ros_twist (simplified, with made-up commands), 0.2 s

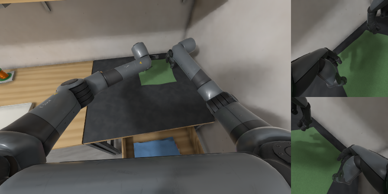R 742 -212 852, -1 0 -100, 98 19 -1, 45, tips 16 16 124, 26 78 125, 6 78 124, -13 41 67. L 720 -15 852, 0 0 -100, -100 -2 0, 45, tips 17 -16 123, 26 -78 125, 6 -78 124, -13 -40 66. Base. Head -3 57. Camera 120 -4 1389, 54 -3 -84, -5 -100 0

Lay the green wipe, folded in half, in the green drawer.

right_twist: {linear: {x: 0.006, y: 0.003, z: -0.021}, angular: {x: 0.00, y: 0.00, z: 0.00}}
right_gripper: {position: 0.045}
right_thumb: {thumb_x: 0.000, thumb_y: 0.000, thumb_z: 0.000}
right_index: {index_x: 0.000, index_y: 0.000, index_z: 0.000}
right_middle: {middle_x: 0.000, middle_y: 0.000, middle_z: 0.000}
right_ring: {ring_x: 0.000, ring_y: 0.000, ring_z: 0.000}
left_twist: {linear: {x: 0.011, y: 0.006, z: -0.023}, angular: {x: 0.00, y: 0.00, z: 0.00}}
left_gripper: {position: 0.045}
left_thumb: {thumb_x: 0.000, thumb_y: 0.000, thumb_z: 0.000}
left_index: {index_x: 0.000, index_y: 0.000, index_z: 0.000}
left_middle: {middle_x: 0.000, middle_y: 0.000, middle_z: 0.000}
left_ring: {ring_x: 0.000, ring_y: 0.000, ring_z: 0.000}
cmd_vel: {linear: {x: 0.000, y: 0.000}, angular: {z: 0.00}}
head: {pan: 0.00, tilt: 0.00}
